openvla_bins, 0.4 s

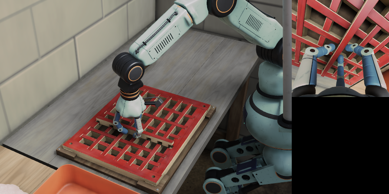R -45 110 1295, 3 78 63, -49 55 -67, 30, tips 0 -24 146, 19 12 146, -19 12 146. Base. Camera 889, 0 -82 -58

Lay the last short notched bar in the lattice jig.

128 123 123 128 128 128 56 128 128 128 128 128 128 128 128 128 128 128 128
